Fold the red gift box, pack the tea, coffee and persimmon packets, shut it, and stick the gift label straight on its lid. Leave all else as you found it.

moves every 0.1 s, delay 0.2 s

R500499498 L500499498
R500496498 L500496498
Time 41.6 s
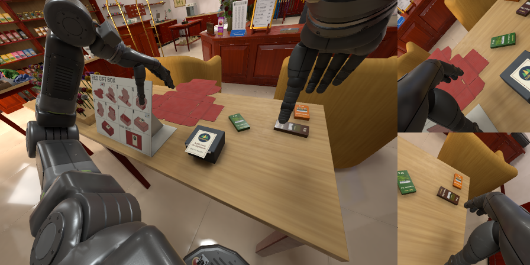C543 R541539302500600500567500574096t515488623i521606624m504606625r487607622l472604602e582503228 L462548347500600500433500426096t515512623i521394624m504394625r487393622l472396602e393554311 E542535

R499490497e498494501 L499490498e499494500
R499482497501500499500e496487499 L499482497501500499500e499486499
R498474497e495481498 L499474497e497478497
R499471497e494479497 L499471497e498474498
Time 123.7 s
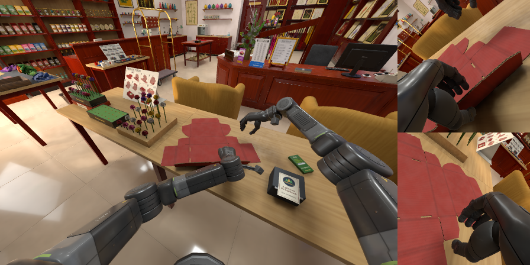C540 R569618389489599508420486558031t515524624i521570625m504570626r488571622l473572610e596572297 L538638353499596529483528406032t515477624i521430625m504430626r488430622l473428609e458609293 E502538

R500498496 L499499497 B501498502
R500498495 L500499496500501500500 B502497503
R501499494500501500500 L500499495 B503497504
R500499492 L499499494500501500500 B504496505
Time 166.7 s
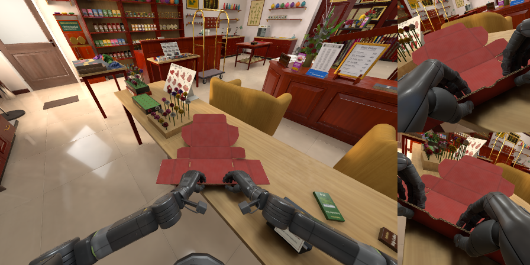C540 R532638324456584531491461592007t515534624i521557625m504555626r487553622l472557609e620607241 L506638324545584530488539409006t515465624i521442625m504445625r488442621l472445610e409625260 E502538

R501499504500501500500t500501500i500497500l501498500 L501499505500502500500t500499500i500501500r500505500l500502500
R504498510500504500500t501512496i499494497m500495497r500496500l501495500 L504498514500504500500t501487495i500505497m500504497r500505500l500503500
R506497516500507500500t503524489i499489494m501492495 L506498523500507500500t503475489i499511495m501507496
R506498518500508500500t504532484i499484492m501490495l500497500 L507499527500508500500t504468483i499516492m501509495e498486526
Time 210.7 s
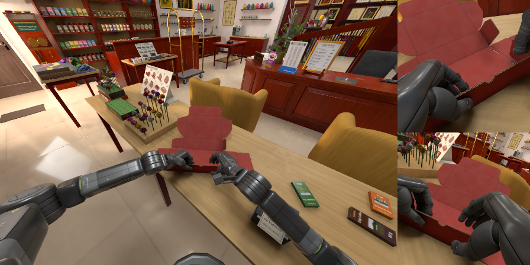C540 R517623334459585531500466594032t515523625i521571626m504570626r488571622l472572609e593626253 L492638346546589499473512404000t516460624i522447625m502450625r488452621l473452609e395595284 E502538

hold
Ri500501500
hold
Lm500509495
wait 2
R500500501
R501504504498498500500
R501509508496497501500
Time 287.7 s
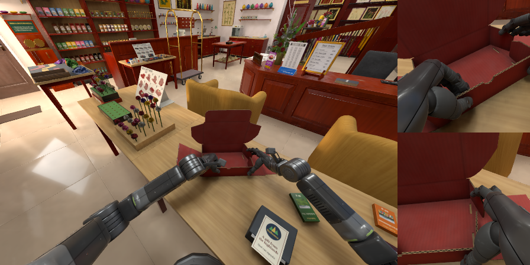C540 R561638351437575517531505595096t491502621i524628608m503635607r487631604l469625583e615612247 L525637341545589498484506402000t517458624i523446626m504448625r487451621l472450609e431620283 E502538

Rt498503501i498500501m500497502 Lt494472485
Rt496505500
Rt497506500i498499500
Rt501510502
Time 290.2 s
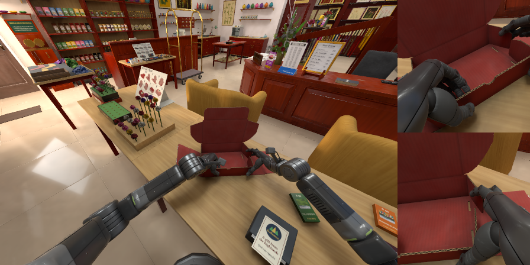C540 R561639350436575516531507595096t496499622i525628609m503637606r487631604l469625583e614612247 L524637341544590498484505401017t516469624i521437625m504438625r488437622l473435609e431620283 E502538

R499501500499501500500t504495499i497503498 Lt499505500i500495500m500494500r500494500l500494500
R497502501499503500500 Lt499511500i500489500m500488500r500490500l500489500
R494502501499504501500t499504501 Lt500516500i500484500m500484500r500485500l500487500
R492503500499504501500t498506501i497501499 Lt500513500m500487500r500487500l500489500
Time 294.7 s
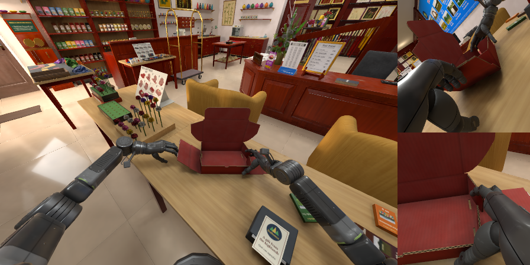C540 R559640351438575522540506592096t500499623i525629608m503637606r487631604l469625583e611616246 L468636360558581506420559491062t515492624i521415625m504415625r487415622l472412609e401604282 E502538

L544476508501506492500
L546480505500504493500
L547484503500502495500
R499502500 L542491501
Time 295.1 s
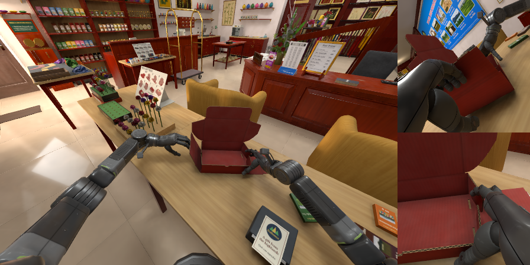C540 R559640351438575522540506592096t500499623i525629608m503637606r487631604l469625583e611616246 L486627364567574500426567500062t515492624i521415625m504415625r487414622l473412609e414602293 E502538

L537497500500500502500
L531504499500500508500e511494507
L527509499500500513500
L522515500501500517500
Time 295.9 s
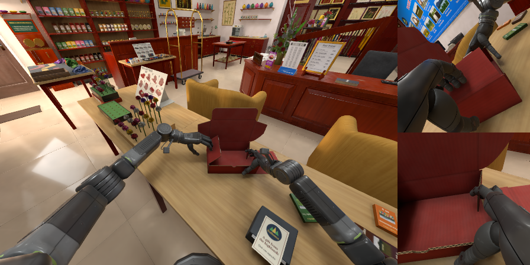C540 R559640351438575522540507591096t500499623i526630608m501638605r487631604l469625583e611616247 L509630364550586499414550502064t515492624i521413625m504414625r487414622l473412609e428599300 E502538

Lm500504500
L497504499500500502500i501503500m500504501
Ri497500500 Lm500504501
Li501504500m500505501
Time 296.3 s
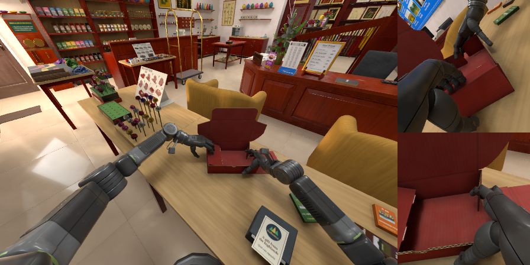C540 R559641351438575522540507591096t500499623i526630608m501638605r487631604l469625583e610616247 L510635364539592500408539501065t515492624i521412626m504412625r487414622l473412609e429596302 E502538

L499503500499500501500
L504500501499500499500i500504500m500506500
L508497502499500498500
L510495502500500498500
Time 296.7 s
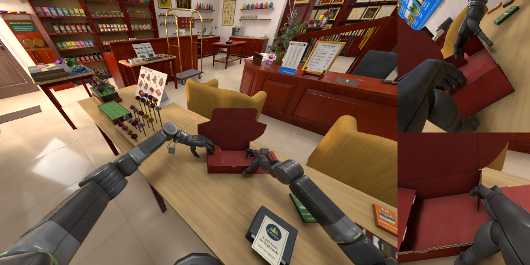C540 R559641351438575522540507591096t500499623i526630608m501638605r487631604l469625583e610616247 L510635364539592500408539502064t515492624i521414626m504413626r487414622l473412609e429596302 E502538

L511497502500500499500m499502500
L511501501500500501500i500499500
L510505500500500502500i500498500m499499500
L510507499500500503500
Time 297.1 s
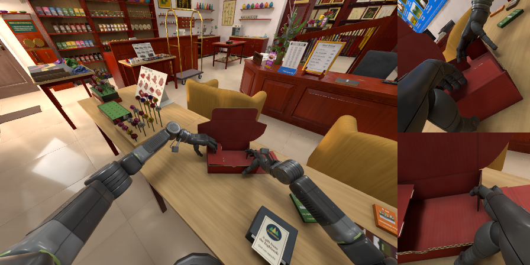C540 R559640351438575522540507591096t500499623i526629608m501638605r487631604l469625583e610616247 L515634365541591499409541501060t515492624i521416625m504418625r487414622l473412609e433596303 E502538

L507507499500500503500m500498500
hold
Lm501499500
hold
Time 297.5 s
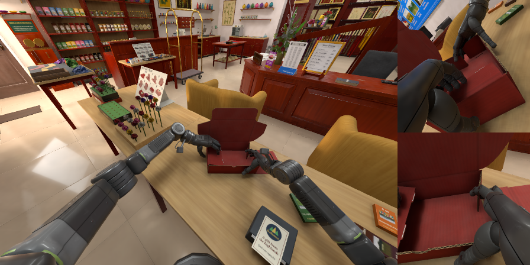C540 R558640351438575522540507591096t500499623i526629608m501638605r487631604l469625583e610616247 L518637365538593499407538502062t515492624i521415626m503416625r487414622l473412609e437595304 E502538

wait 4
L498499498
hold
hold
hold
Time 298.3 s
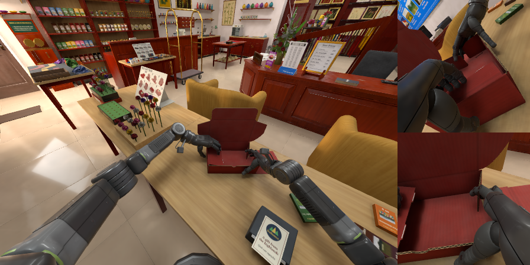C540 R558640351438575522540507591096t500499623i526629608m501638605r487631604l469625583e610616247 L518637364538593499407538502063t515492624i521414625m504414625r487414622l473412609e437595304 E502538

L504501499500500504500t500496500i500503500m501500500r500503500l500502500
L508502499500500508500t500490500i500508500m501500500r500508500l500508500
L507503499500500510500t500487500i500499500m499500500r500512500l500511500
L502504499500500510500t500493501i500498500m499500500r500512500l500510500
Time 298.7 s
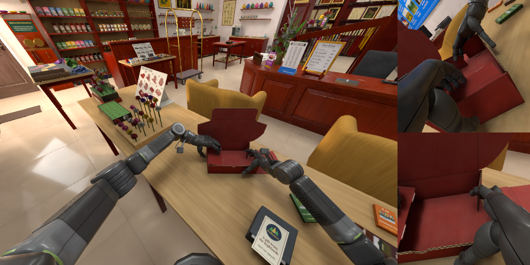C540 R559640351438575522540507591096t500499623i526629608m501638605r487631604l469625583e610616247 L518637364536593499407536501062t515491624i521415625m504414625r487415622l473412609e437595304 E502538

L500505499500500509500t500493500i500503500m500502500r500499500l500499500e505489505
L499506499500500509500e505490505
L498507499500500509500m500502500r500498499l500496500
L498507499500500509500t500494499i500505500m500503500r500502500l500501499
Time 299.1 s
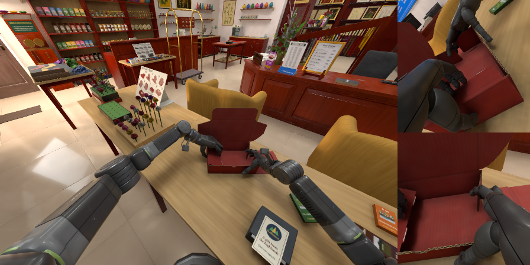C540 R559641351438575522540507591096t500499623i526629608m501638605r487631604l469625583e610616247 L520638364524597500403524502056t515486625i521416626m504414625r487423622l473423610e440591306 E502538

L498506499500500510500i500505500m500503500r500501500l500503500
L498505499500500510500t501495500i500505500m500504500r500501500l500503500
L497505499500500509500t500495500i500505500r500501500l500503500
L497505499500500509500t500495500m500503500
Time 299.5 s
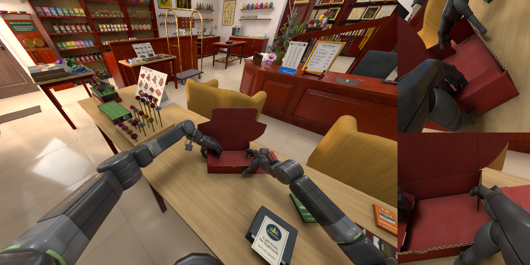C540 R558641351438575522540507591096t500499623i526629608m501638605r487631604l469625583e610616247 L519641364512599500401512501047t515481624i521421625m504418625r487422622l473421609e443588307 E502538

Lt500495499i500504499m500503499l500503500
L498501499t500496499i500505499m500503499r500501500l500503500
Lt500495499m500503499
Lt500495499m500502500r500501500
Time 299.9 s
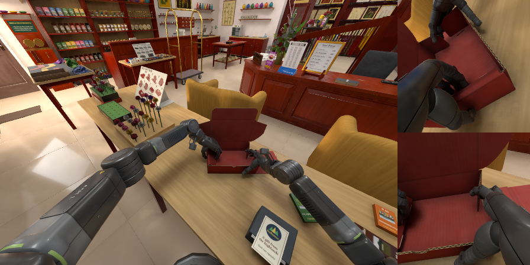C540 R558641351438575522540507591096t500499623i526629608m501638605r487631604l469625583e610616247 L518642364501600500400501502039t515477624i521425625m504421625r487423622l473424609e446586308 E502538

Lt500495499i500506499m500502500r500501500
Lt501494499i500507499m500502500r500502500l500501500
L499499500500500499500t501492499m500502500
L497498500500500496500t501491498i499507499m500502500r500502500l500501500
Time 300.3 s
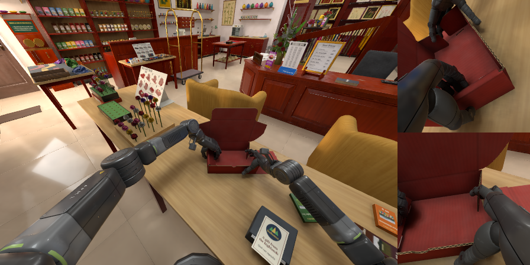C540 R558641351438575522540507591096t500499623i526629608m501638605r487631604l469625583e610616247 L517643364500600500400500501035t515475623i521426625m504424624r487424622l473427609e445586308 E502538

L495498499500500493500t501490498i499507499m500502500r500502500l500501500
L494498499500500491500t500489498i499508499m500503500l500502500
L494498499500500490500t501489498i500509499m500503500r500502500
L494498499500500490500t501489497i500510498m500503499r500502500l500502500
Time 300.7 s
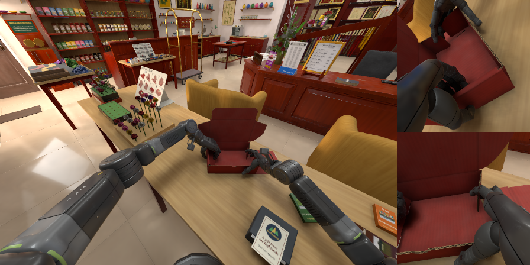C540 R558641351438575522540507591096t500499623i526629608m501638605r487631604l469625583e610616247 L517643364505600500400505501030t515472623i521429625m504427624r488427622l473428609e443587308 E502538

L494498499500500490500t501488497i500511498m500504500r500503499l500503500
L494498499500500490500t501488497i500510498m500504500
L494499500500500491500t500488497i500511498m500503500r500502500l500503500
L494499500500500493500t500486496i500514496m500505499l500503500
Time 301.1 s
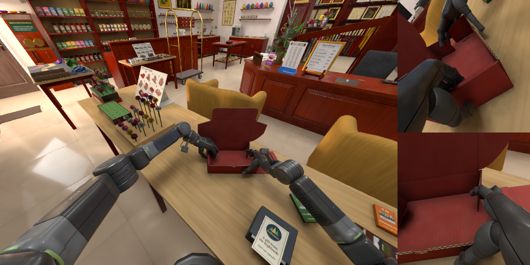C540 R558640351438575522540507591096t500499623i526629608m501638605r487631604l469625583e610616246 L515642364518598500402518501021t516467622i521432625m504430624r488429621l473430609e439591306 E502538

L496499500t501485495i499515495m500506498r500502500
Lt501484494i499516495m500507498r500502500
L499499499t501483494i499516495r500503500
Lt501481493l500502500
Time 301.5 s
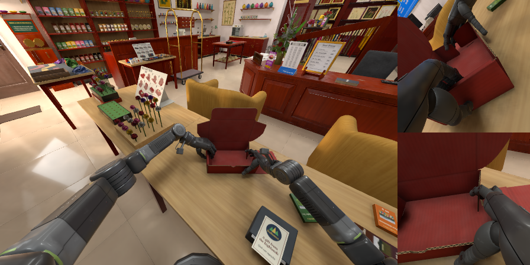C540 R558641351438575522540507591096t500499623i526629608m501637606r487631604l469625583e610616246 L514642364527596499404527501018t515465623i521433625m504432625r488431621l473433609e436594304 E502538

Lt501480493i499517495m500507498r500503499
L499498499500500498500t502479492r500503499
L498498499500500495500t502477491i500518494m500508497l500502499
L497499499500500493500
L496500499500500492500t502475490i500519493
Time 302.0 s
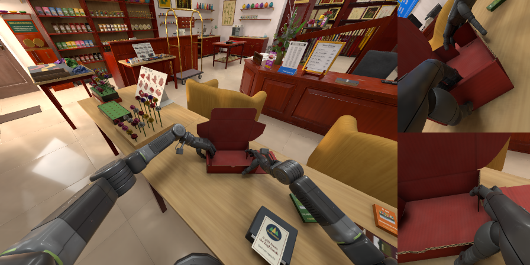C540 R558641351438575522540507591096t500499623i526629608m501637606r487631604l469625583e610616246 L514642364527596499404527502017t515466623i520434625m504433625r487433621l472434609e436594304 E502538

L496499500500500492500
L496499500500500491500t502474489m501508497r500503499l501502500
L497499499501500492500
hold
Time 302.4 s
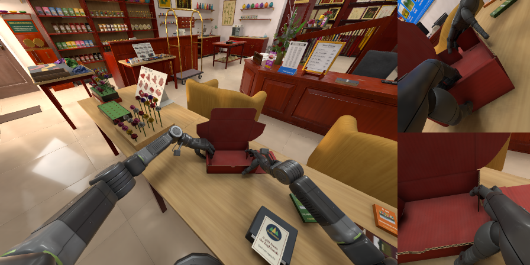C540 R558641351438575522540507591096t500499623i526629608m501637606r487631604l469625583e610616246 L513642364536593499407536502017t515465623i522434625m504434625r487433621l472433609e436597303 E502538

hold
L499498499500499499500t502476490i498520493m500509496
hold
hold
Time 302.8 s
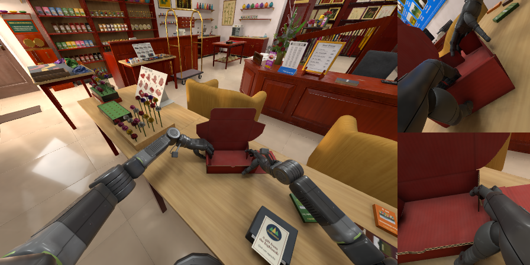C540 R558641351438575522540507591096t500499623i526629608m502637606r487631604l469625583e610616246 L513642364542591499409542502016t515465623i522434625m505433625r487433621l473432609e436599301 E502538

hold
hold
hold
L500497500
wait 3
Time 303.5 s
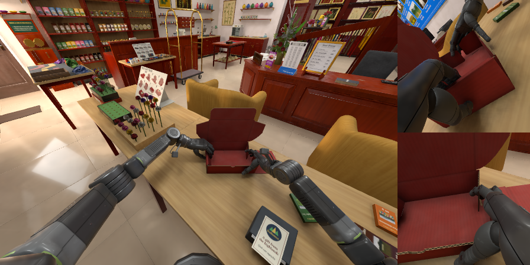C540 R558641351438575522540507592096t500499623i526629608m502637606r487631604l469625583e610616247 L513642364541591499409541502016t515465623i521435626m504434625r487433621l472432609e435599302 E502538

hold
L500499499500500498500t501476490
L500500499500500497500
L500501499500500496500
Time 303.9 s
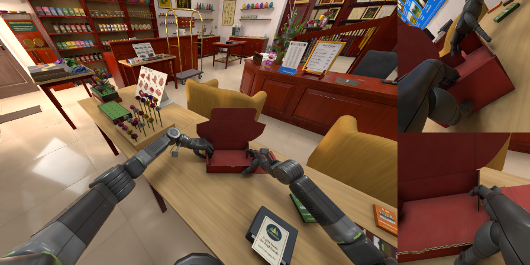C540 R558641351438575522540507591096t500499623i526629608m502637606r487631604l469625583e610616246 L513642364541591499409541502015t515465623i521436625m504435624r487434621l472433609e435599302 E502538

L499500499
L499499499500500497500
L499499499500500497500
L499499499500499497500t502477491l502503499
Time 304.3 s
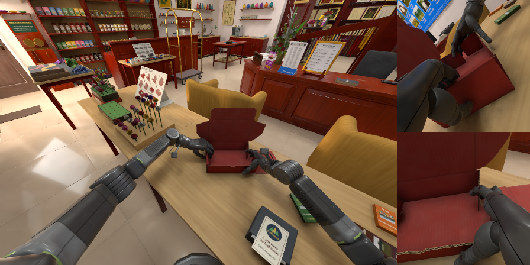C540 R558641351438575522540507591096t500499623i526629608m502637606r487631604l469625583e610616247 L513642364544590499410544502014t515465623i520436625m504435624r487434621l472433609e436599301 E502538

hold
hold
L500499499
L501498499500500501500t501487496i500510497m500504498l501501500
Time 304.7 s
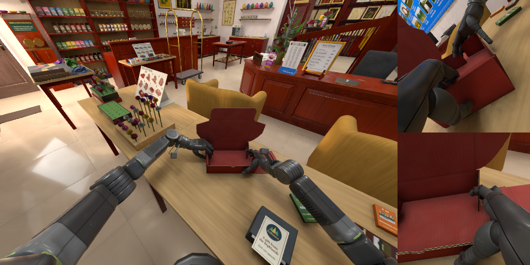C540 R558641351438575522540507591096t500499623i526629608m502637606r487631604l469625583e610616247 L513642364546589499411546502014t515465623i520437625m504435624r487434621l473432609e436600301 E502538

L504497499500500505500t500499500i500501500m500501500r500500501l500501500e498492504
L506495499501500509500t500501500i500499500m500499500r500499500l500499500
L507495499501500512500t500501500i500498500m500498500r500498500l500498500
L507496499500500512500t500500499i500497500m500497500r500497500l500496500
